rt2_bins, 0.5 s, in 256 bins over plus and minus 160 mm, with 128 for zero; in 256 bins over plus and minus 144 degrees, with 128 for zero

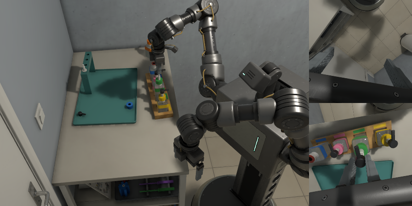R 173 -554 226, 0 0 -100, 44 90 0, 21. L 457 23 291, 0 0 -100, 0 100 0, 110. Base. Camera 914 521 1289, -39 -59 -71, -82 58 -4

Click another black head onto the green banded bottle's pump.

0 129 129 117 128 128 128 255 128 128 128 128 128 128 0 128 128 128
